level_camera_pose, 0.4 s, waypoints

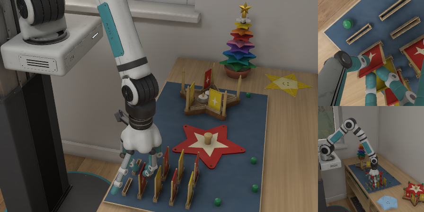R -45 705 778, -1 100 1, 97 1 -26, 17, tips 0 -16 146, 113 -37 129, 9 13 147, -10 13 147, -111 -36 131. Base. Camera 1561, 0 54 84, 100 0 0
R489676445499600501597501474017t500500500i500500500m500500500r500500500l500500500 B500500500

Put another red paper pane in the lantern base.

R489677445499600500597501474013t500503500m498497500r502497500l499500498
